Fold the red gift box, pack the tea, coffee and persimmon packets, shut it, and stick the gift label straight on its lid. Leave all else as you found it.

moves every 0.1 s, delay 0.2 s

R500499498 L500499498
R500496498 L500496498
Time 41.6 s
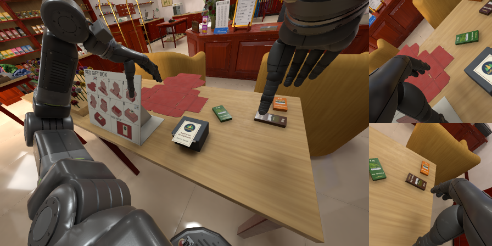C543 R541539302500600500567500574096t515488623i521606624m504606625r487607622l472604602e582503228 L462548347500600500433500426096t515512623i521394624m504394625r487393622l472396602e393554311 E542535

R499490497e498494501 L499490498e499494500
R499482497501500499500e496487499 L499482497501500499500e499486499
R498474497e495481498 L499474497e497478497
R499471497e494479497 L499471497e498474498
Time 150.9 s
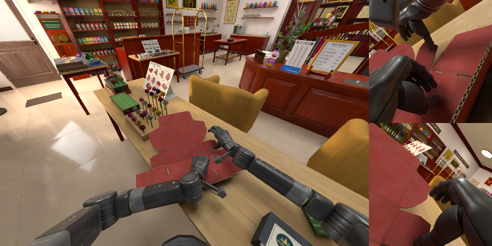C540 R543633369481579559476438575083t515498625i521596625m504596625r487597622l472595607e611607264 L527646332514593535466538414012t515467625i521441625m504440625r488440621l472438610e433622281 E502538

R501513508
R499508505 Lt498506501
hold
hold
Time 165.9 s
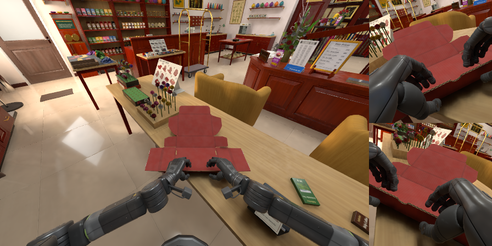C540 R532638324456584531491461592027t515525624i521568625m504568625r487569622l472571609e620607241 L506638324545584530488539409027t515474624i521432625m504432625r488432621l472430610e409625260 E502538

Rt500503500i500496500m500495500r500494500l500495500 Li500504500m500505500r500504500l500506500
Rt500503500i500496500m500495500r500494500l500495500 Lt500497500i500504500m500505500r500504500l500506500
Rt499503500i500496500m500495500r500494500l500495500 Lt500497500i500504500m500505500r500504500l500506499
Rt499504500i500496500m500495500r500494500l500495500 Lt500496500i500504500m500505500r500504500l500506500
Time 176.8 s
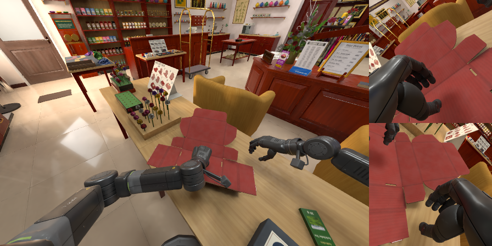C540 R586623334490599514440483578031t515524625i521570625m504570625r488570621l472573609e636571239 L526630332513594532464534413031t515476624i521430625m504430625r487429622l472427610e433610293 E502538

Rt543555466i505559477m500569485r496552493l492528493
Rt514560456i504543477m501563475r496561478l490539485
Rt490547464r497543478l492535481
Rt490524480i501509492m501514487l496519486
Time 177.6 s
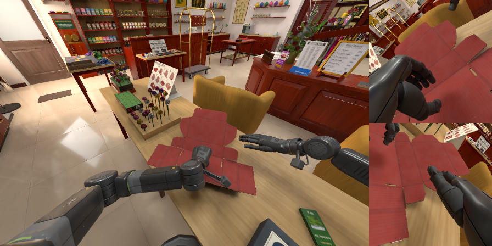C540 R586623334490598514440483578029t560602574i526641599m505652604r483641602l461618590e636571239 L526630332513594532464534413031t515476624i521430625m504430625r487429622l472427610e433610293 E502538

R532541524504493503500t500499501 L498522499502500499500t501491498i500504499m500502499r500505500l500506500
R534543527504493504500t501499500 L498523499t500500501i500501500m500502500r500502500
R535543526504492504500t499500500 L498522499502500500500t500499500i500504500m500504500r500503500l500504500
R535543526505492503500t499500500 L498521499t500500502i500502501m500504501
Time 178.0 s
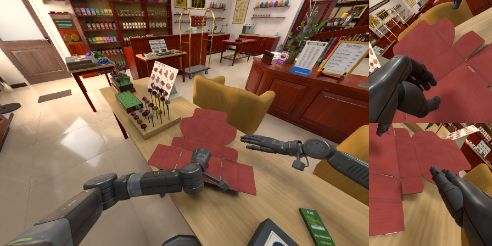C540 R593632339486598516436479574029t556604574i527644596m504653602r483645597l460623585e635576242 L526635332514593533465536414018t515469624i521437625m504436625r487436622l472434610e432612291 E502538

R527543525505492503500 L499518499501500499500t500496500i500504500m500503500r500503500e499505495
R516541525505492503500 L499515499t501492498i499504499m500502499e499503497
R497536523504491504500 L499514499t500499500i500501500m500501500
R480527520503492503500 L499514499t500495499i500502500m500502500
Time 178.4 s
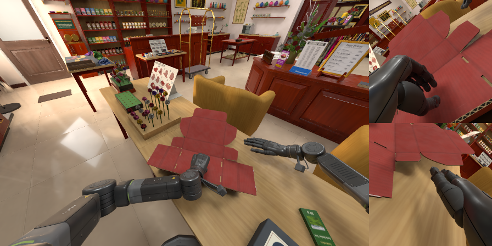C540 R606649350478596519430471565030t555604574i527644596m504653602r483645597l460623585e626592253 L526643332514593535465537414014t515468625i521439625m504439625r487439622l472438610e431616288 E502538

R467516516502493502500 L499509500t501490497i500505498m500503499
R462508514502495500500 L498508500t500504501i500499500m500499500
R459502514501497500500 Lt499510503m500499500
R459500514500498500500 Lt498515505i500497501m500498501
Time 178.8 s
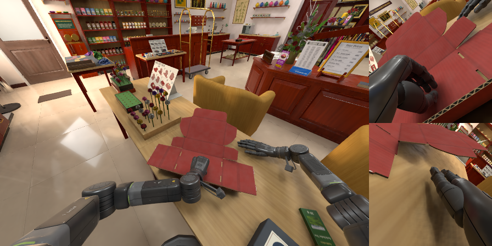C540 R600661358471593521425464556030t555604574i527644596m504653602r483645597l460623585e613600268 L526647331515593535465538414000t516457621i521443625m504442625r487440622l472438610e431617287 E502538

R458499514500498500500e489502510 Lt498516505
R457499514501498500500 Lt498518505
R457498514501498500500 Lt498519505
R458499513500498501500 Lt498520505
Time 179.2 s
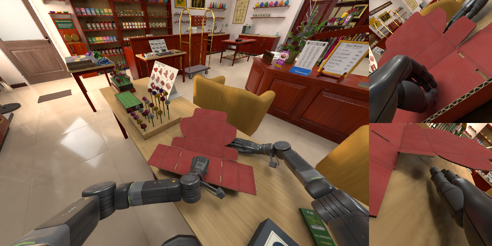C540 R584662363470593520423463552030t555604574i527644596m504653602r483645597l460623585e608603272 L526647332515592535465538414002t516457621i521440625m504440625r487440622l472438610e431617287 E502538

R469498510500498500500 Lt498522505
R484499505 Lt498523505
R497499501501500500500 Lt498524504
R500499499 Lt498525504
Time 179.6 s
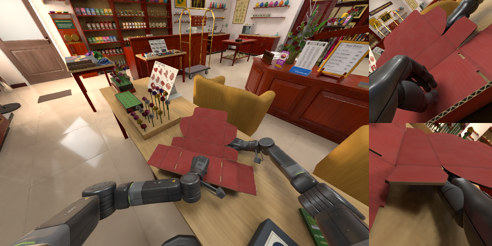C540 R569662369468593520422463550030t555604574i527644596m504653602r483645597l460623585e602604277 L527647332515592535465539415004t516459623i521440625m504440625r487440622l472438610e431617286 E502538

Lt498526504
R498496498500499500500 Lt498528504
R493488495499498499500 Lt497529504
R488480490499497498500 Lt497530503
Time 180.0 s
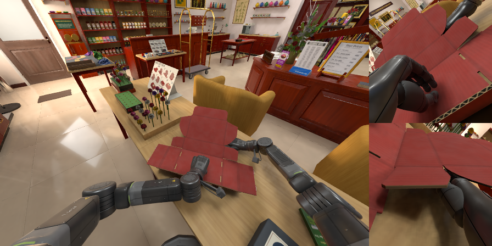C540 R568662369468593520422462550030t555604574i527644596m504653602r483645597l460623585e602604277 L527647332515592536465539415005t516460623i521440625m504440625r487440622l472438610e431617287 E502538

R488476485499497498500 Lt497531503
R490477482499496497500e521489489 Lt497530503
R491480480498492496500t503500500 Lt498528503
R492482481497491495500
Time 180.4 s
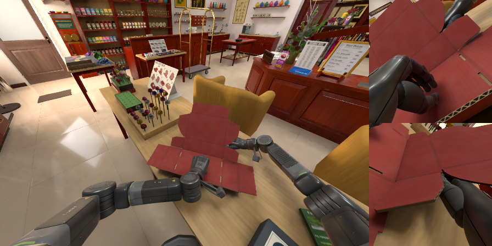C540 R565656366470593518419464547030t555604575i527644596m504653602r483645597l460623585e606603274 L527646332516592536465539415010t515465624i521440625m504440625r487440622l472438610e431616287 E502538

R495490487498494497500t502500499
Rt501500499 Lt498526502
R499498498500499500500t503500499 Lt498525502
R499498500t502500499
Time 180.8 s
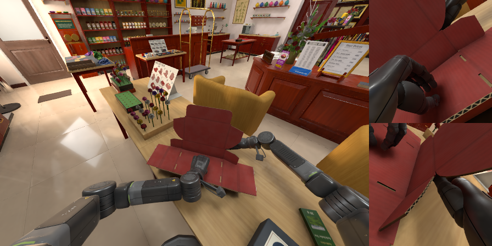C540 R563650359474596513414471541029t554604575i527644596m504653602r483645597l460623585e612598272 L527646332516592536465539415012t515467625i521440625m504440625r487440622l472438610e431616287 E502538

Rt503500499
R497498494500498499500t505499498 Lt498524502
R495496486499495496500t506499498
R493498479498493495500 Lt498523502
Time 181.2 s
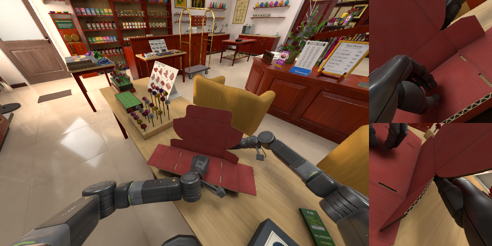C540 R563650359474596512413471541029t552605575i527644596m504653602r483645597l460623585e612598272 L527646332516592535465539415011t515467624i521440625m504440625r487440622l472438610e431616287 E502538

R492500478498492494500t507498499
R493501483498493496500
R494502490t510496500 Lt499521502
Rt512495501 Lt500521502
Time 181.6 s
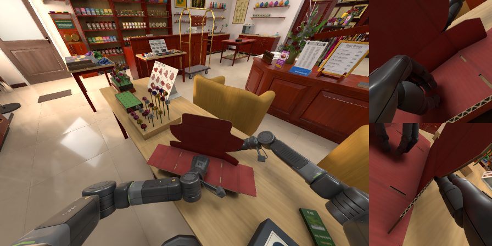C540 R561649353478597509410476535026t548607573i527644596m504653602r483645597l460623585e614597270 L527646332516592535465539415012t514467624i521440625m504440625r487440622l472438610e431616287 E502538

Rt514495501 Lt500521502
Rt516494501 Lt500520503
R497503498501499498500t517494501
R499502501502501499500t518492501 Lt500519503
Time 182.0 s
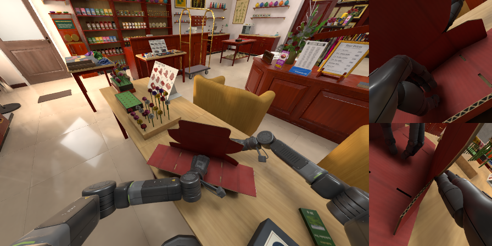C540 R560649351478597506408477533026t546607573i527644596m504653602r483645597l460623585e614596270 L527645332515592535465538415012t514467624i521440625m504440625r487440622l472438610e431616287 E502538

R500501504502502500500t519492500 Lt501519503
R501501507503503501500t520491500
R503502510503504502500t520490499 Lt500518503
R507506516504508504500
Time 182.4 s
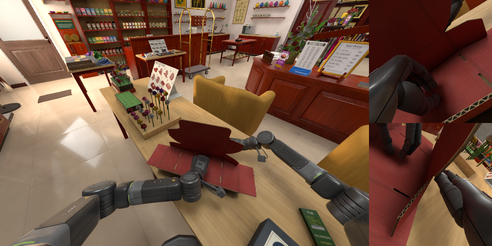C540 R561649352478597507410476536028t551606575i527644596m504653602r483645597l460623585e614597270 L527645332515592535465538414011t515466624i521440625m504440625r487440622l472438610e431616287 E502538

R513512520504510505500 Lt500517503
R520519518503511503500t512494498
R529521512502509501500t503499500e497505498 Lt500517503
R541516501502508500500t500501500e507500490 Lt500516503
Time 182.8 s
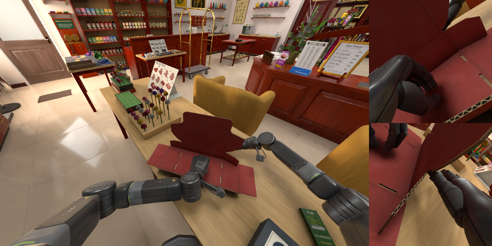C540 R563651359473596513415471544035t566598574i527644596m504653602r483645597l460623585e612599271 L527646332515592535465538414011t515466624i521440625m504440625r487440622l472438610e431616287 E502538

R552509492501507500500e514498483
R557504486501506500500e517497480
R554500483500506500500t491505500e518495479
R541489480499506499500t489505501e524487474 L498511500t500516503
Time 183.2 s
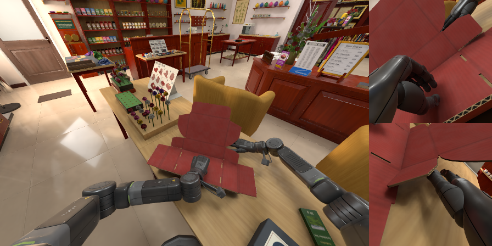C540 R578657360474595517421469553035t568598574i527644596m504653602r483645597l460623585e614600267 L527646332515592535465538414011t515466624i521440625m504440625r487440622l472438610e431616287 E502538

R524477476497507496500t489505501e529478468
R503464473495507494500e532467466
R487456471494507493500
R478454470493507493500
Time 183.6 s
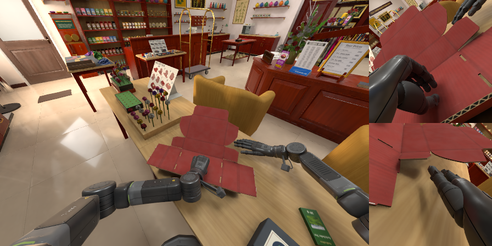C540 R595653352477596519426470560030t558603574i527644596m504653602r483645597l460623585e622595257 L527646332515592535465538415010t515465624i521440625m504440625r487440622l472438610e431616287 E502538

R477452471493507493500 Lt501516503
R478452471493507493500
R481457474493506494500
R488475484495504497500
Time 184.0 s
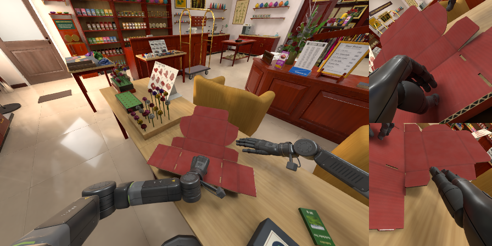C539 R590636340488599512430483569030t556604575i527644596m504653602r483645597l460623585e633580247 L527646332515592535465538415010t515465624i521440625m504440625r487440622l472438610e431616287 E502538

hold
hold
Lt501517502
R499500502500500500500
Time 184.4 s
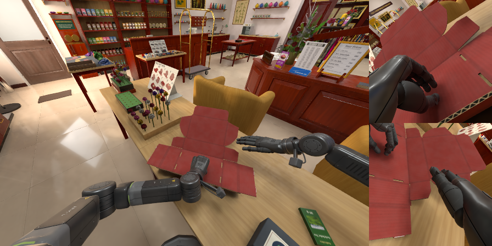C539 R585625333495600507433491574030t556604575i527644596m504653602r483645597l460623585e636572243 L527646332515592535465538415010t515465624i521440625m504440625r487440622l472438610e431616288 E502538

Lt501517502
Rt501500500i500499501
Rt514489506i498493508m500496504r500499501
Rt523462524i497482518m500484514r501492508l501498502
Rt509432541i495474521m500475518r503483515l504494507
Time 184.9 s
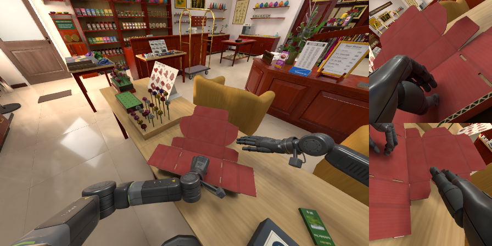C539 R585625333494600507434491574029t556604575i527644597m504653602r483645597l460623585e635572243 L527646332515592535465538415010t515465624i521440625m504440625r487440622l472438610e431616287 E502538

Rt472412544i496475517m500463517r504476518l508488512
Rt445421528i497481511m500473511r503477514l509487512 Lt501516503
Rt453449509i499489505m500483505r502483508
Rt470474498m500491501r501486505l503495504
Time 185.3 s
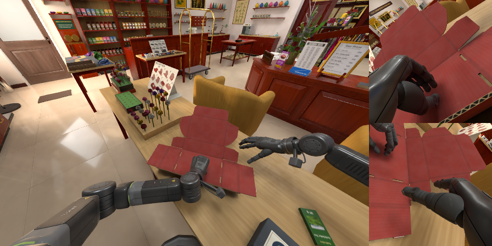C539 R585625333494600507433491574066t569541615i522617619m504627621r485629611l465617592e635572243 L527646332515592535465538415010t515465624i521440625m504440625r487440622l472438610e431616287 E502538

Rt486489497r501492503l502496503
hold
R499499503 L498510502 B500501499
R498499505500499500500 L498510503499499501500 B499502496
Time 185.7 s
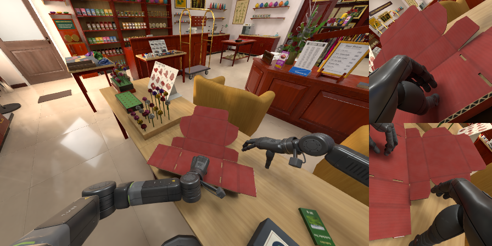C539 R585625333494600507433491574096t518489624i521606624m505607625r487608621l470607601e635572243 L527646332515592535465538415010t515465624i521440625m504440625r487440622l472438610e431616287 E502538

R498499509500498500500 L497511505499498501500 B497505492
R497500511500497500500 L497511506500497501500 B496507489
R497500514500497500500 L497511508500496501500 B495510486
R497500517500497500500 L497511509499496501500t502515503 B495511483
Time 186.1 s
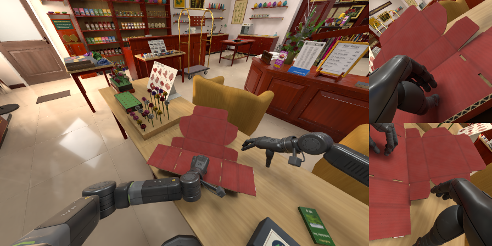C540 R585625334494600507433491573096t515487623i521606624m505606625r488607621l472605602e635573244 L526646333515593535466538414011t515466624i521440625m504440625r487440622l472438610e431616287 E502538

R497500519500497500500 L496511510499496501500 B494513481
R497499520500496500500 L496511511499496501500 B493514480
R496500521500495500500 L496511512500495500500t502515503 B493515479
R496500521500495500500 L495511511500495500500 B493514478
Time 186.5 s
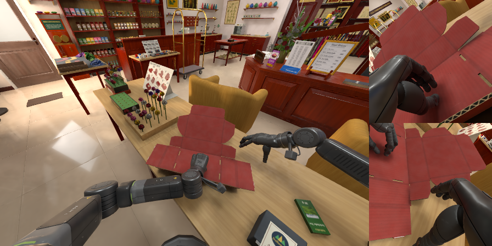C539 R584625340494600507430491570096t515487623i521606624m505606625r488607621l472605602e633577250 L526646336513593536469538413010t515465624i521440625m504440625r487440622l472438610e433616288 E502538

R495500521500496499500 L495511511499495501500 B493514478
R496500519500496499500 L496511510499495501500 B494513480
R496500517500497500500 L497510510499496501500 B495512482
R496500515500497500500 L497510508500496501500 B495511484
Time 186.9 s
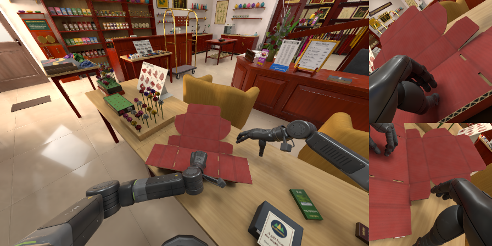C539 R583625348493600506425491566096t515487623i521606624m505606625r488607621l472605602e629581258 L525646340511592537475538411009t515464624i521440625m504440625r487440622l472438610e435617288 E502538

R497500513500498500500 L497510507e503500502 B495509487
R497500510500498500500 L497511505500498501500 B497506491
R498500506 B498503494
L498511502499499500500t502516503
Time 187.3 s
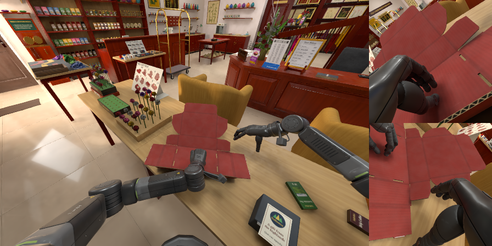C540 R582625353493600506422491563096t515487623i521606624m505606625r488607621l472605602e625583264 L524646343509592537479538410010t515465624i521440625m504440625r487440622l472438610e436616288 E502538

hold
L499511500499499501500
Lt503516503
hold
